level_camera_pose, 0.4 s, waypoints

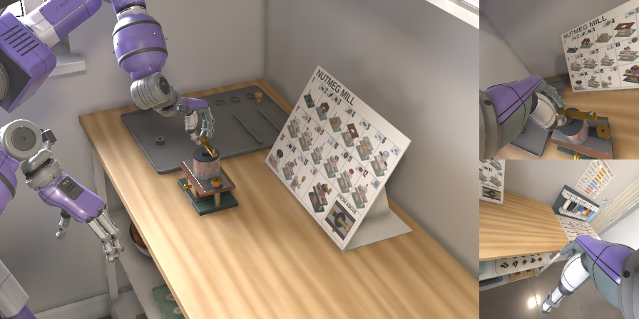R -274 856 1075, 0 100 0, 94 0 -35, 96, tips 15 -12 123, 21 106 124, 4 106 125, -13 107 122. L -94 950 1596, 19 98 5, -53 14 -84, 11, tips 15 -34 123, 23 -62 125, 6 -59 124, -10 -43 56. Base. Camera 1120, 0 54 84, 100 0 0
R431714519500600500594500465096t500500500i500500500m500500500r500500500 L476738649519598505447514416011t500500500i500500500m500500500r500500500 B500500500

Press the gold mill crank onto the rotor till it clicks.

L478739649516599498446507416000t502483494i499510497m500507497
